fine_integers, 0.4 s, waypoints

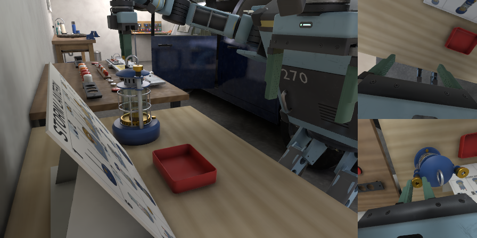R 571 -311 252, -1 0 -100, 0 100 0, 25. L 476 242 238, 0 0 -100, 0 -100 0, 110. Base. Camera 810 469 349, -44 -82 -36, -88 48 0
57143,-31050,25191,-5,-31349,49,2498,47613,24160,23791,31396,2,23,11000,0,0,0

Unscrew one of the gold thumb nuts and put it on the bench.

54302,-31593,27666,-2478,-31258,45,0,47603,24157,23820,31394,1,28,11000,3,-4,-1
